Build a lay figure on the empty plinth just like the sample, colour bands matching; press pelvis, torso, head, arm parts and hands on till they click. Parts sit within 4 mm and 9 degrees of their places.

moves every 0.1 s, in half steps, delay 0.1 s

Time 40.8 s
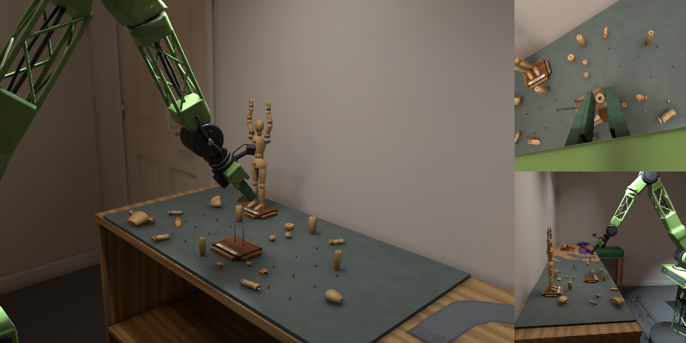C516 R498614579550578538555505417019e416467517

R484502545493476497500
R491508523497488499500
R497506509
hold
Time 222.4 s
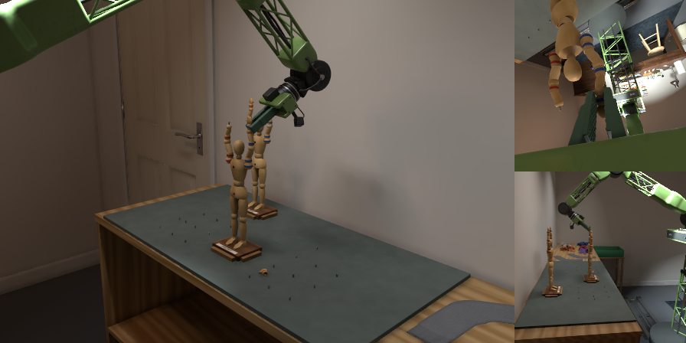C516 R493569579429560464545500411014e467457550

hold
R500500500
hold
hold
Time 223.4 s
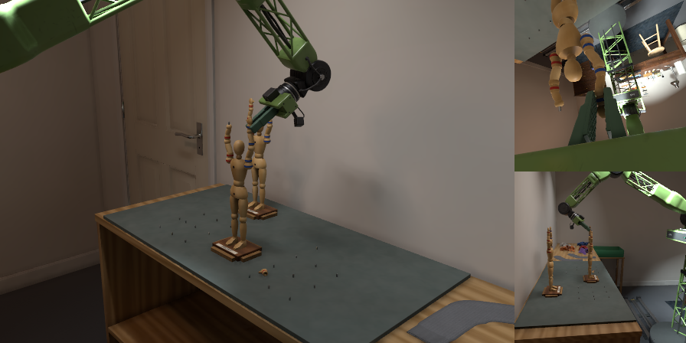C516 R493569579429561464545500411014e467456550

hold
R500500500
hold
R504496502
R509492506502502499500
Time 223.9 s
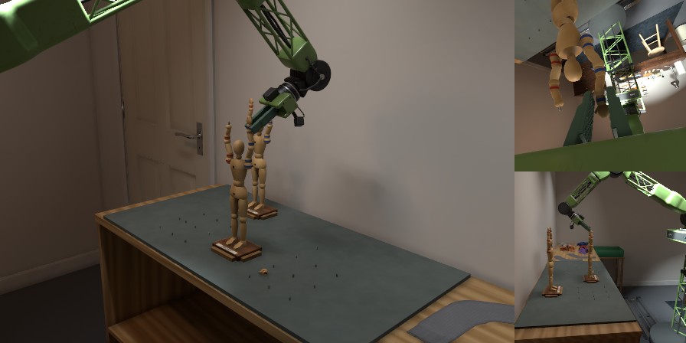C516 R493569579429561464545500411022e467456550

R519494514508506497500
R529500521518512498500
R537516530529526497500
R544534533542540494500
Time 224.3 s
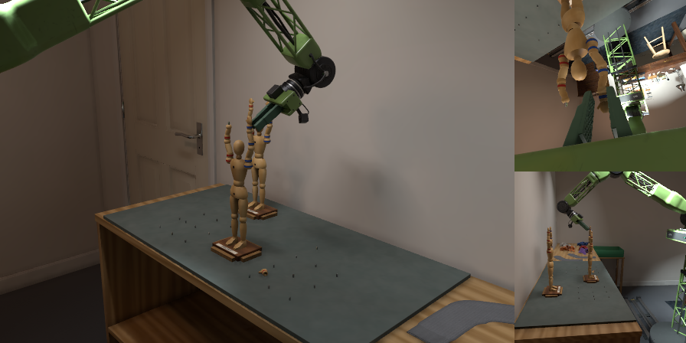C516 R498569583428565475539507408022e470457546

R546558529548554492500
R546576525548566489500
R542586512538572489500
R537584501528574488511
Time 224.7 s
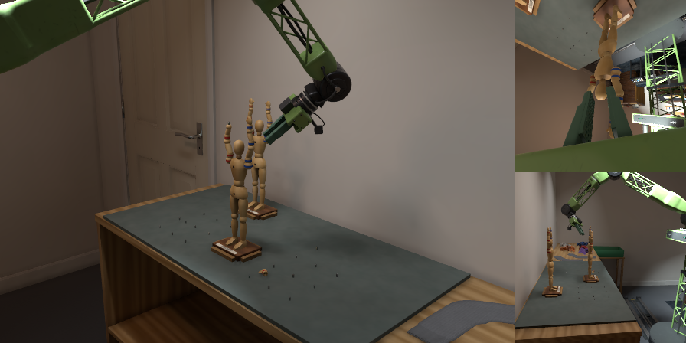C516 R507582589433569526501537407022e479457531

R532584490515572487500
R531586481505570487500
R530588473495568486500
R524590464485564486500
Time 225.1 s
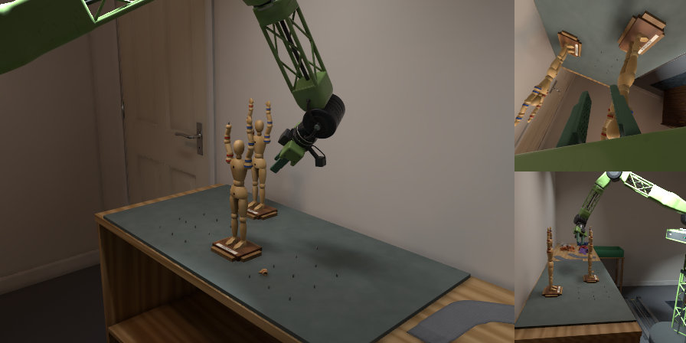C516 R514600587462570561460547421033e484458523

R520590458478560486500
R516590453472556487500
R512588446467552491500
R505586443461548493500
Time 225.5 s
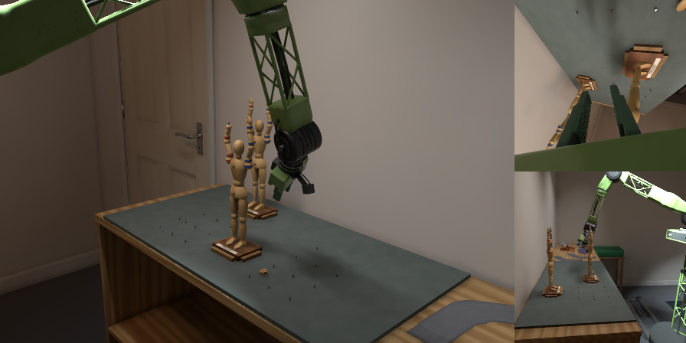C516 R519619578495582558433540437033e484460525

R498580441461544495500
R492572442460538498500
R491568441460536498500
R491552455468528500500
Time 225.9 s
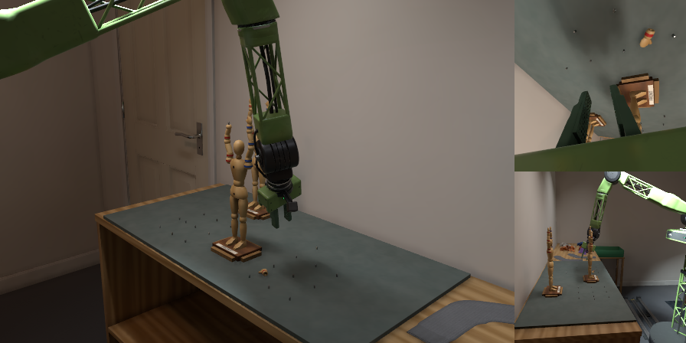C516 R519636566511594532417526452033e483466532

R489530473479516502500
R492514481487510502500
R492512484489508502500
R493514486489508502500
